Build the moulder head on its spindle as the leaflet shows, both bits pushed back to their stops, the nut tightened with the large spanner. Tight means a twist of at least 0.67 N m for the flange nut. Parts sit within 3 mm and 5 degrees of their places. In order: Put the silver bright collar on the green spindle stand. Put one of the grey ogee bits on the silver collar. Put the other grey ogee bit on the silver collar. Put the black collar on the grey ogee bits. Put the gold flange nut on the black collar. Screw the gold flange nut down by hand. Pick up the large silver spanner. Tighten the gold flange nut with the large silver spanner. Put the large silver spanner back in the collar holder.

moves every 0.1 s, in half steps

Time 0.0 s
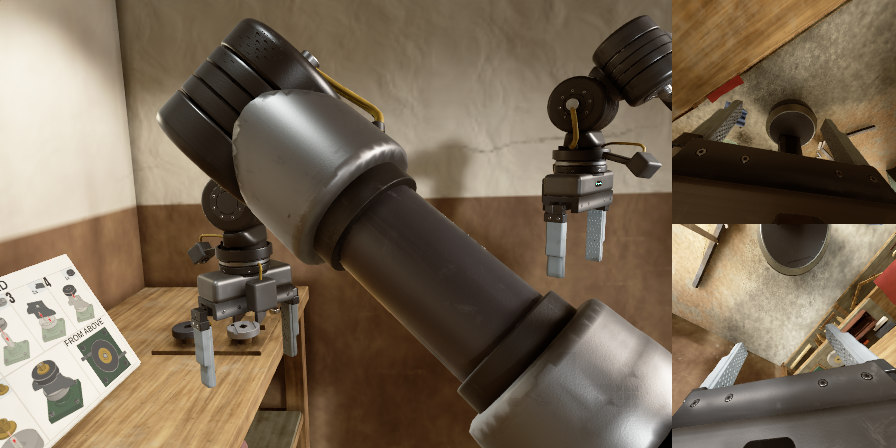C510 R581550414500600500424500434110e638485441 L470574398500600500576500565110e485499336

hold
R500496500 L500496500
R500490500e500490500 L500490500e500490500
R500480500e500478500 L500478500e500478500
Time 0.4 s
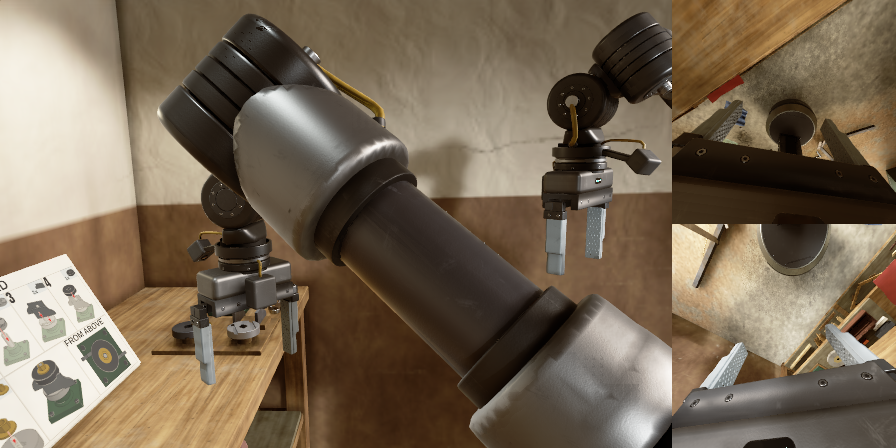C510 R581548414500600500424500434110e638484440 L470573398500600500576500565110e486499336

R500468500e500466502 L502468500e498466500
R502458500e500460500 L502460500e500460500
R502450500e502454498 L500450500e502454500
R500446500e503448491 L500444500e504452499
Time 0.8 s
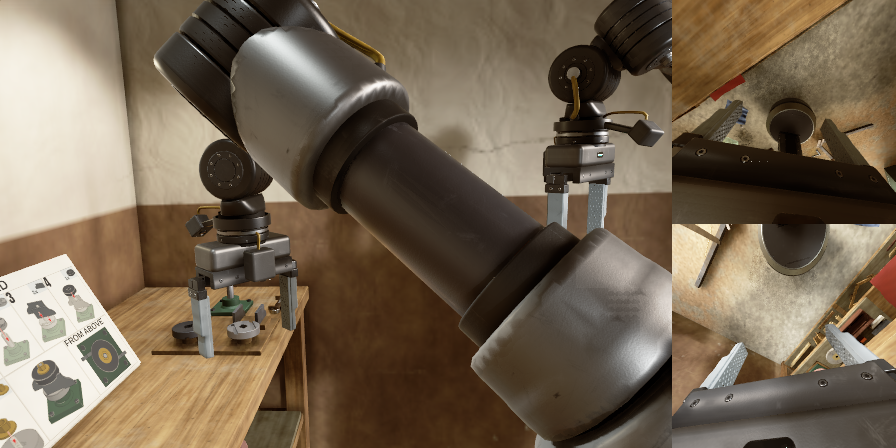C510 R581539414500600500424500434110e638476440 L470564398500600500576500565110e486490336

R500448498e505446491 L500446500e504452499
R500452498e503452495 L500454498e502454500
R500456500e500458500 L500458498e500458500
R500456500e500456502 L500456500e500456500
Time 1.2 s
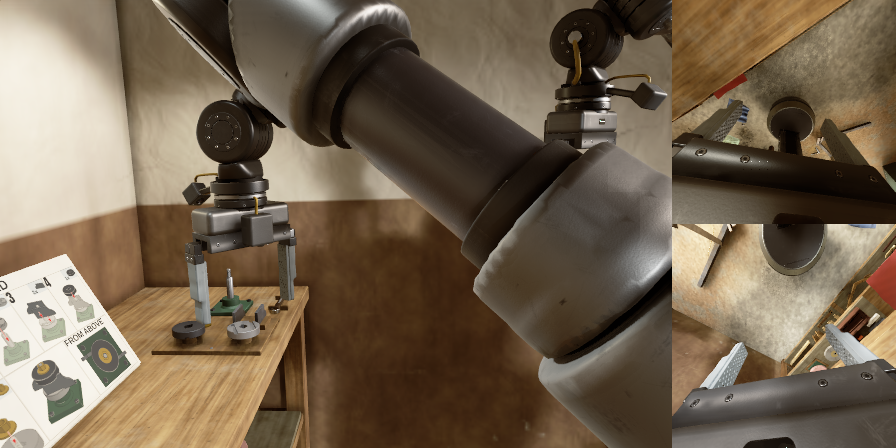C510 R581528414500600500424500435110e639465439 L470553398500600500576500565110e486480336

R500458500e502456498 L500456502e500456500
R500458500e498460502 L500458500e500458500
R500456500e500458500 L500458500e500458500
R500454500e502454500 L500456500e500456500
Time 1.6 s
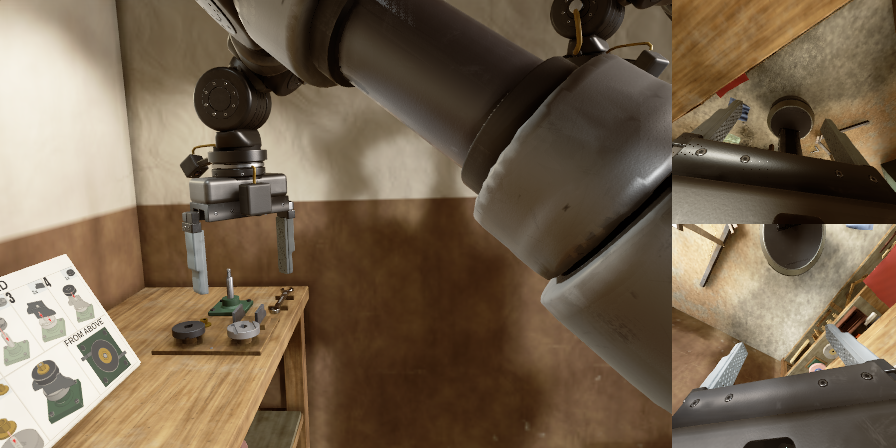C510 R581519414500600500424500435110e639456439 L470544398500600500576500565110e486471336

R500454500e500454500 L500454500e500454500
R500456500e497460505 L502456498e500456498
R500454500e502454498 L500454500e500454500
R500456500e498458502 L500456500e500456500
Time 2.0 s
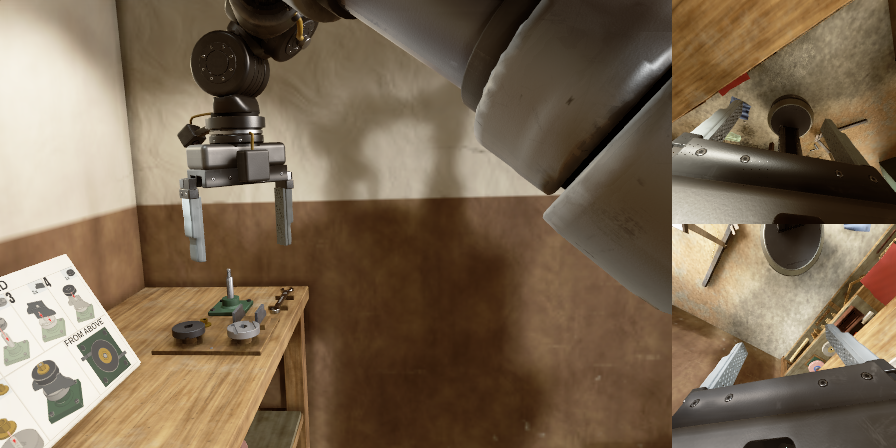C510 R581511414500600500424500435110e639447439 L470536398500600500576500565110e486462336

R502454500e504452497 L500454500e500454500
R500454500e504452497 L500452500e500454500
R500454500e498456502 L500454500e500454500
R500456498e493462507 L502456500e500456500
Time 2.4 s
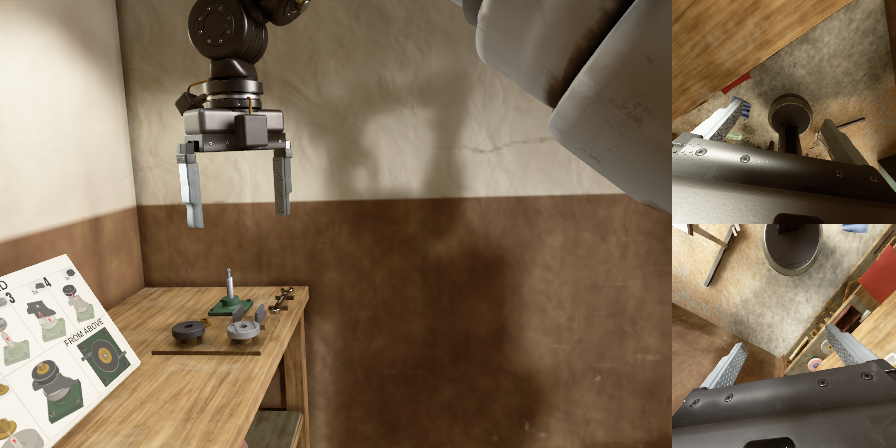C510 R581500414500600500424500434110e639437439 L470525398500600500576500565110e486452337

R500462500e495464507 L500462500e498458498
R500470500e497466509 L500470500e494464499
R500480500e499476506 L500480498e496476499
R500490500e500488502
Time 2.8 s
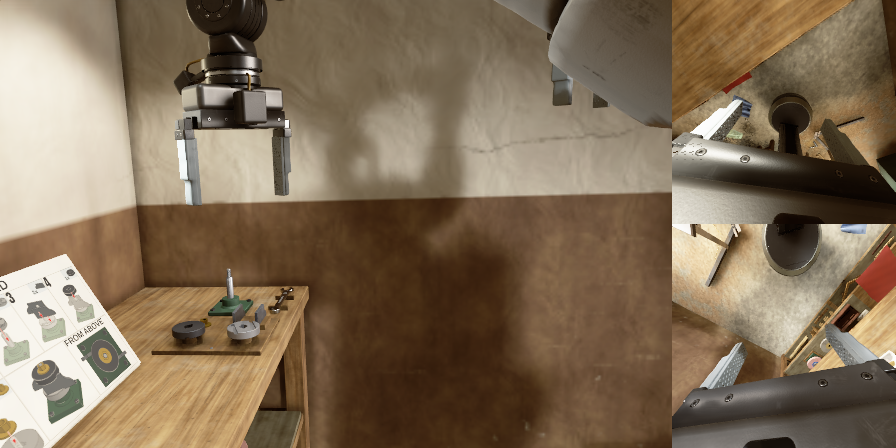C510 R581495414500600500424500435110e638430441 L470520398500600500576500565110e485444336

L500498500
hold
hold
hold
B500500497
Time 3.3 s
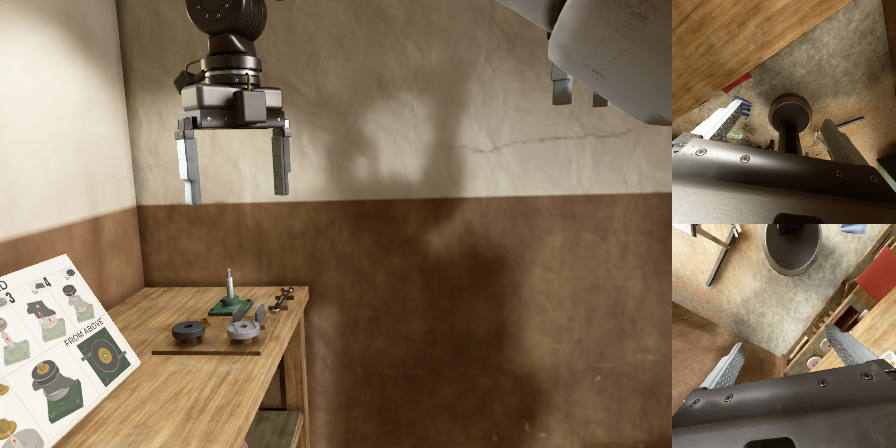C510 R581495414500600500424500435110e638430441 L470520398500600500576500565110e485444336

B500500487
B500500471
R504500501 B500500455
L507498505 B500500443
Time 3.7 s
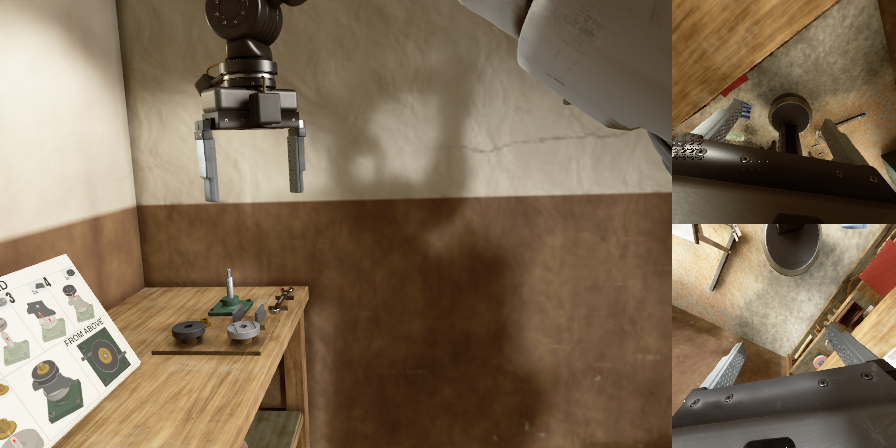C510 R585494415500600500421500439110e647430438 L474520405500600500579500561110e487444346

R509500505 B500500435
L505498503 B500500429
B500500429
B500500432
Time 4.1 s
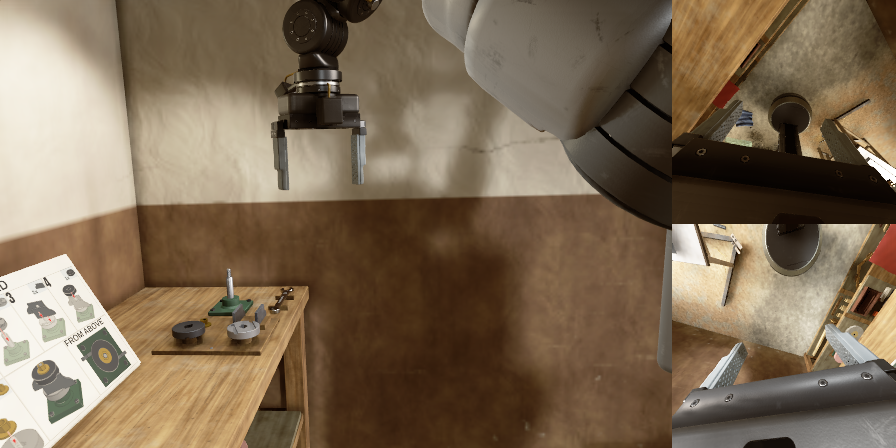C510 R608495418500600500409500458110e670430428 L497520434500600500591500542110e495444370

B500500441
B500500452
B500500465
R496500499 B500500481
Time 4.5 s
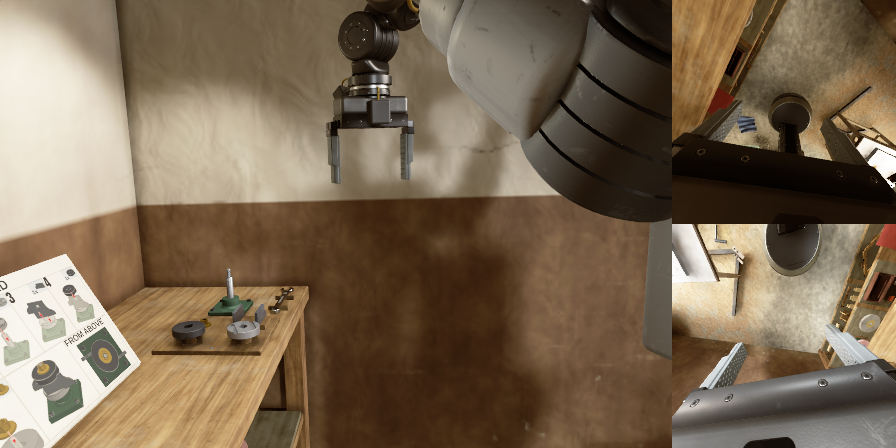C510 R623495417500600500404500472110e685430417 L515519449500600500596500528110e503444387

L495500497 B501500494
R494498499 L493500495 B506500500
B513500501
B519500501
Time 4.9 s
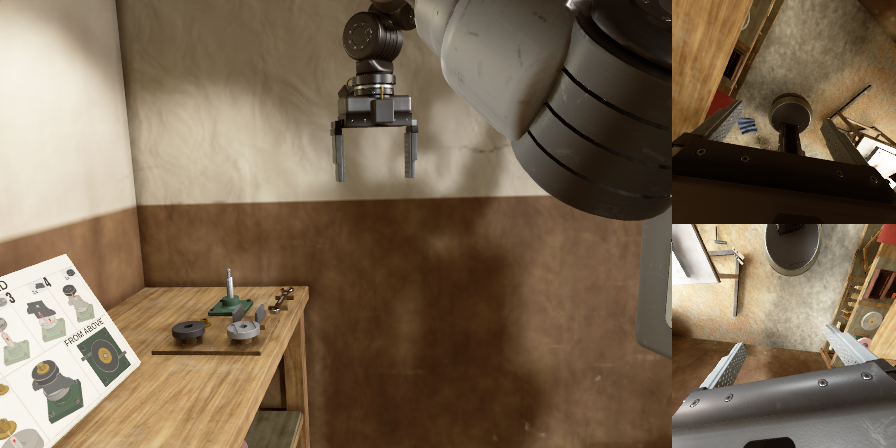C510 R622494418500600500404500473110e686430419 L515519451500600500596500527110e503444390

B526500500
B532500500
B538500500
B544500500
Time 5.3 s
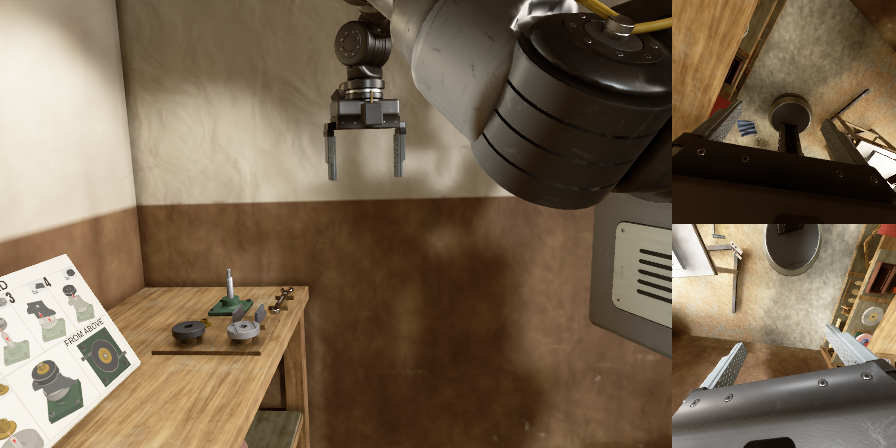C510 R619494432500600500404500473110e682430432 L512519465500600500596500527110e499444402

B549500500
B553500500
B558500500
B563500499
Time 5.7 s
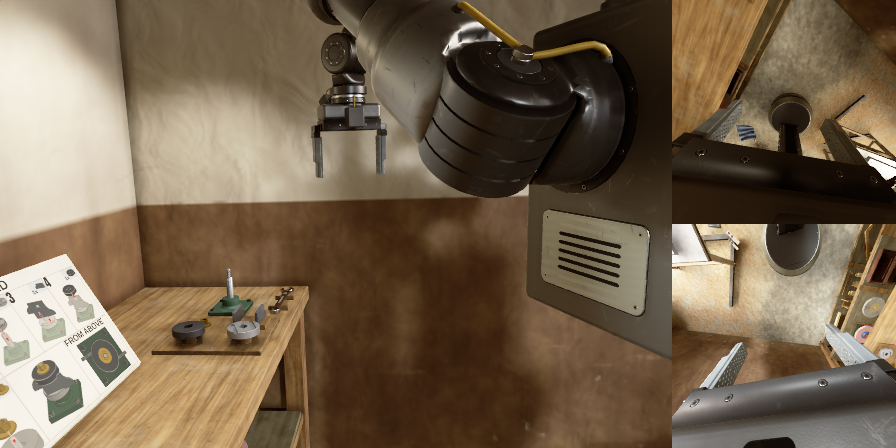C510 R613494453500600500404500473110e676430453 L505519486500600500596500527110e493444424

B566500499
B568500499
B569500500
B572500500
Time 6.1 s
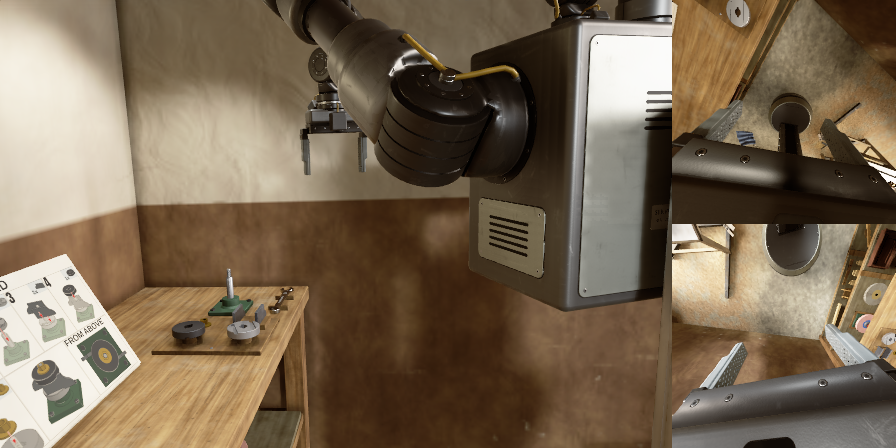C510 R605495482500600500404500473110e668430481 L498520514500600500596500527110e485444452

R500500498 B573500500
B572500499
B572500499
B571500499
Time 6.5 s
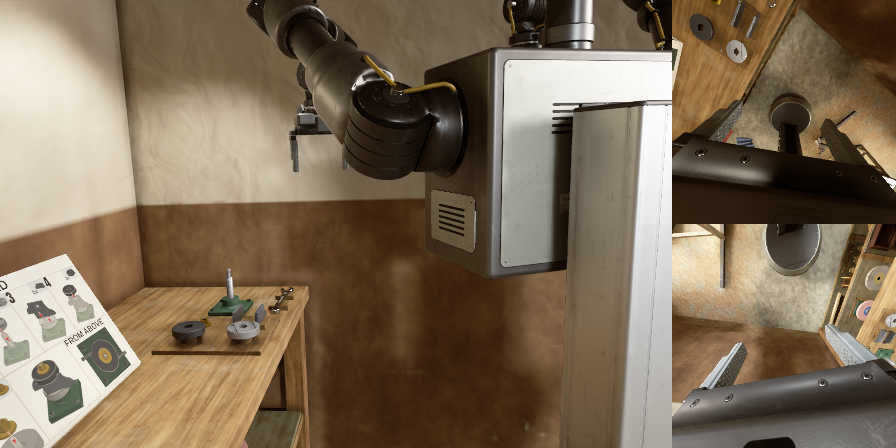C510 R597495512500600500404500473110e660430511 L490520545500600500596500527110e477444482

B569500500
B567500500
B565500500
B561500499
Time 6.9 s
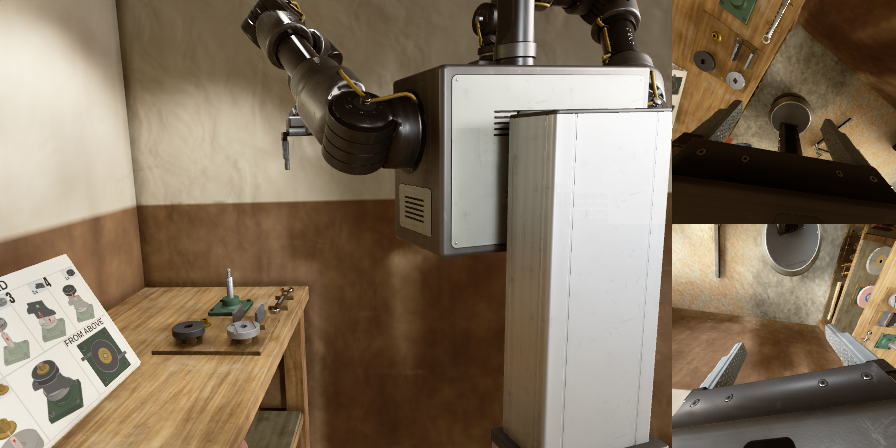C510 R589495539500600500404500473110e652430539 L482520572500600500596500526110e469444510

B557500499
B552500500
B547500500
B541500500
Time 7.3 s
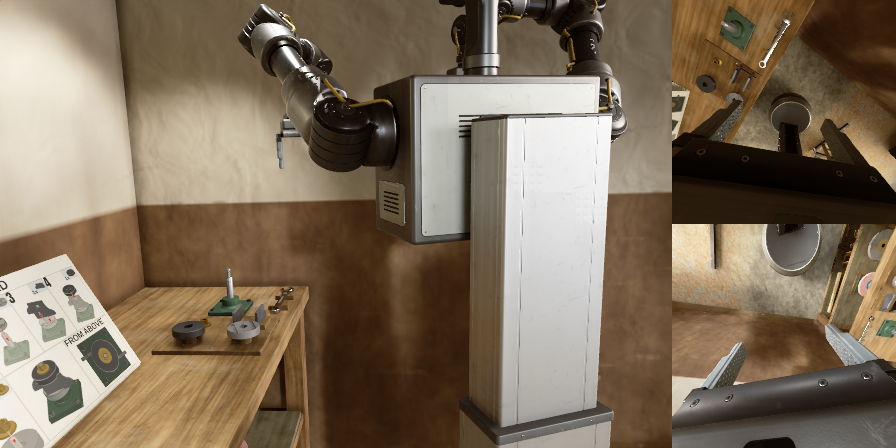C510 R583495562500600500404500473110e647430560 L476520595500600500596500526110e463444532

B536500500
B530500500
B523500499
B517500499
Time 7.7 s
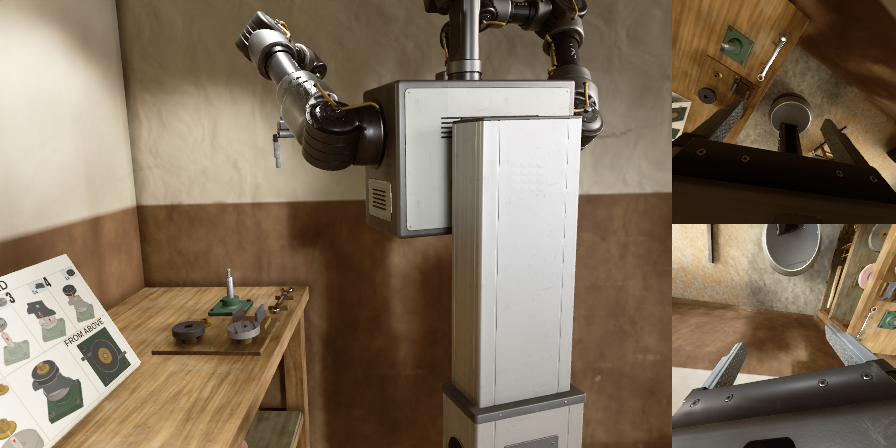C510 R580495575500600500404500474110e643430573 L473520608500600500596500526110e460444545

B510500500
hold
B500500504
B500500510
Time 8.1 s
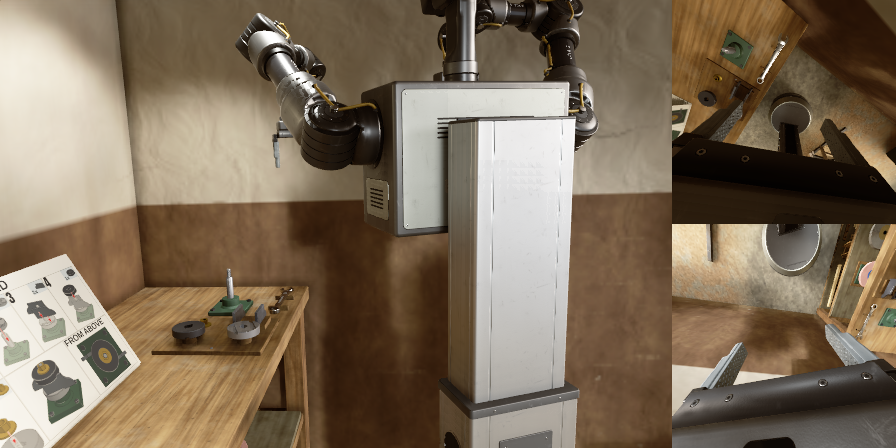C510 R579495577500600500404500473110e642430576 L472520610500600500596500527110e459444547

B500500517
B500500523
B500500529
R496500501 B500500535
